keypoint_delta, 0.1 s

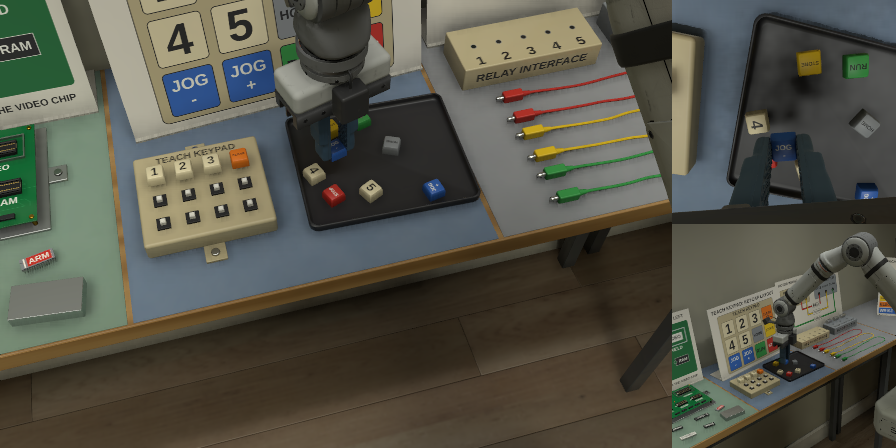R -12 626 550, 0 100 0, 86 0 51, 19. Camera 685, -1 82 57, 100 2 0

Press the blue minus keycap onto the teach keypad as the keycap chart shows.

R452488477516501511484501489
